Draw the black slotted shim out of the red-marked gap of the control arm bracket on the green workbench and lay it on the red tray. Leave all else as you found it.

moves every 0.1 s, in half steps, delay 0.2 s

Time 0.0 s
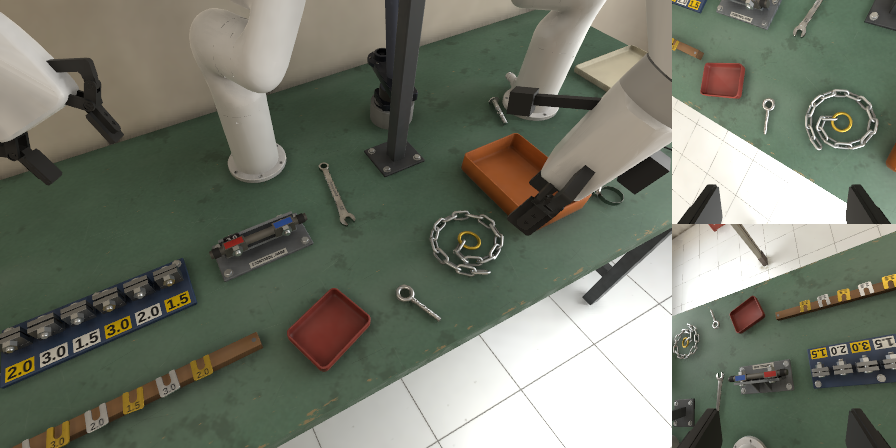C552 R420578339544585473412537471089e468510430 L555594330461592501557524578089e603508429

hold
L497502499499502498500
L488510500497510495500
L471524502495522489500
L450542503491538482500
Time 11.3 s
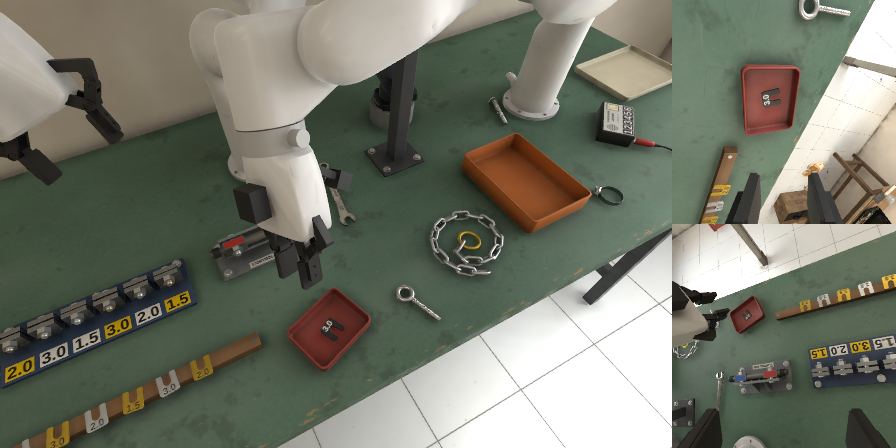C552 R420578339544585473412537471089e468510430 L482608316510588453573462443037e568545399

done
